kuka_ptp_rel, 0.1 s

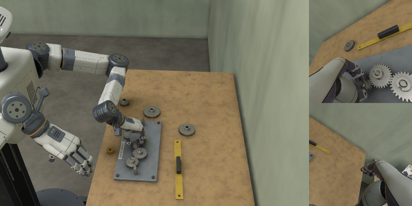R joints 104 69 -62 119 -94 100 -132, 455 -298 357, 0 0 -100, 100 0 0, 96, tips 15 -12 123, 21 106 124, 4 106 125, -13 107 122, -28 104 102. L joints 70 28 -84 113 38 -110 111, 513 98 45, 0 0 -100, -82 -57 0, 17, tips 15 -30 124, 24 -63 125, 7 -61 125, -10 -43 56, -22 -42 51. Torso joints 690. Camera 840 -865 1105, -19 74 -64, 97 23 -1

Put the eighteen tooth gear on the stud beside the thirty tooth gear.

L: GRIP(14.8)
L: SET_thumb({thumb_x 0.0, thumb_y 5.1, thumb_z 1.0})
L: SET_index({index_x 0.5, index_y -3.0, index_z 0.5})
L: SET_middle({middle_x 0.4, middle_y -3.0, middle_z 1.0})
